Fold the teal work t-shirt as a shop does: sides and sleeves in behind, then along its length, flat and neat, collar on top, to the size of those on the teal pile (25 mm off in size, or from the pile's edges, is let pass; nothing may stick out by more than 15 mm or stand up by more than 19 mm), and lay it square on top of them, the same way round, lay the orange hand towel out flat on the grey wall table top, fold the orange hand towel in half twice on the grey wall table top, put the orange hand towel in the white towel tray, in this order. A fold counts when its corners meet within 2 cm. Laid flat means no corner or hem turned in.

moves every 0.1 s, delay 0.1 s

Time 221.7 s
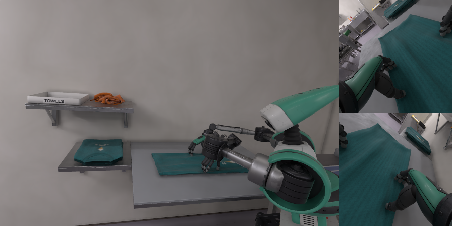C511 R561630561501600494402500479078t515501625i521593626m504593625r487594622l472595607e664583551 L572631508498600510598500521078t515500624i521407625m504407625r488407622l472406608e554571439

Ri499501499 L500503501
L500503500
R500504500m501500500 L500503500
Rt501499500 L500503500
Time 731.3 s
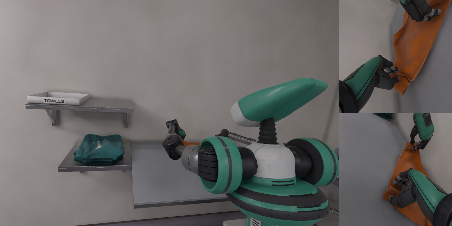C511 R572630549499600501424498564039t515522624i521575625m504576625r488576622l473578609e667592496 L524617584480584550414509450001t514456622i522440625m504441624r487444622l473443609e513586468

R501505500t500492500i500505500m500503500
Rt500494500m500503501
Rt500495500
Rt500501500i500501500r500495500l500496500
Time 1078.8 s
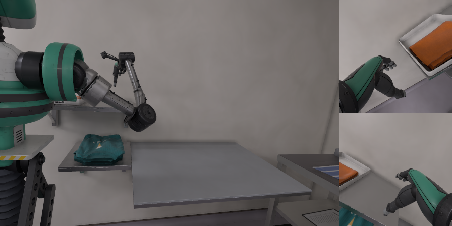C511 R421510524470585544475448582096t515488623i521604625m504606626r487607622l471605602e475546437 L286535500511599507518505402081t515501625i521406626m504405625r488405622l472404607e241516405

R502501488 L498494485
R502502483 L497492480501499501500t500505500i500495500m500495500r500495500l500496498
R502502480 L497491477501499501500
R502502479 L496491475501499501500t500505499i500495499m500495500r500495500l500495498
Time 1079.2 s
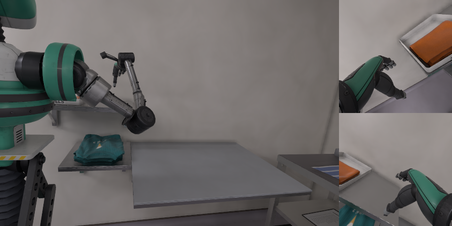C511 R422510519470584544475448582096t515488623i521604625m504606626r487607622l471605602e474549435 L285533495510599508519506402088t515505625i521402626m504402626r487402622l472402606e239514400

R503502479 L496491475501499501500
R503502480 L496491477501499501500t500504499i500496499m500495500r500495500l500496498
R503503482 L497492479501500501500
R502502486 L498494482501500501500t500503499i500498499m500497499r500497500
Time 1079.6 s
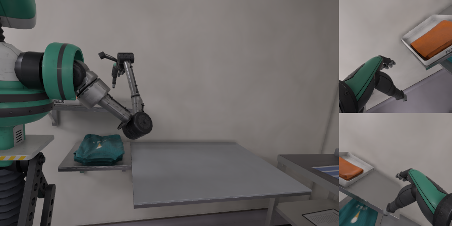C511 R423511511470584544475448582096t515488623i521604625m504606626r487607622l471605602e472553431 L283529485508599511520509402096t515510624i521396625m504397626r487396622l472397603e238510390

R501501490 L498496488m500498500
R501500495 L499497494
R500500498 L499498498i500499500
hold
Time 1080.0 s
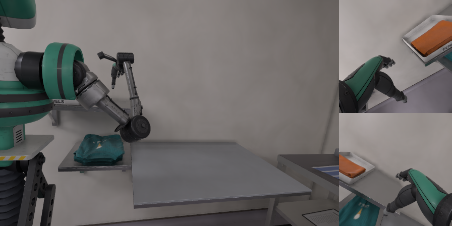C511 R424512506470584544475448582096t515488623i521604625m504606626r487607622l471605602e470556428 L283527480507599512520510403096t515512623i521395624m504394625r487393622l472396602e237508384

hold
L500500500
hold
hold
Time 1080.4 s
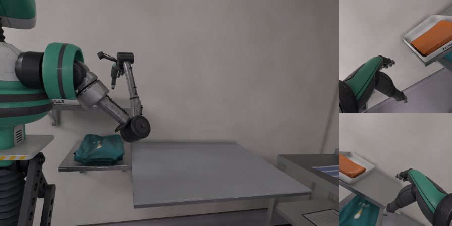C511 R424512506470585544475449582096t515488623i521604625m504606626r487607622l471605602e470556428 L283527480507599511520510403096t515512623i521394624m504393626r487393622l472396602e238507383

hold
hold
hold
hold
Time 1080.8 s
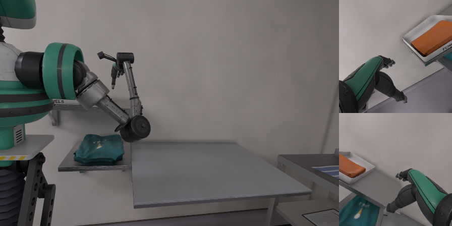C511 R424512506470585544475449582096t515488623i521604625m504606626r487607622l471605602e470556428 L283527480507599511520510403096t515512623i521394624m504393626r487393622l472396602e238507383

hold
hold
hold
hold
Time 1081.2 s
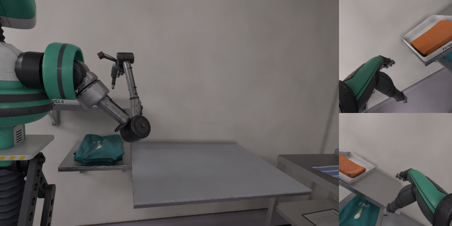C511 R424512506470585544475449582096t515488623i521604625m504606626r487607622l471605602e470556428 L283527480507599511520510403096t515512623i521394624m504393626r487393622l472396602e238507383

done
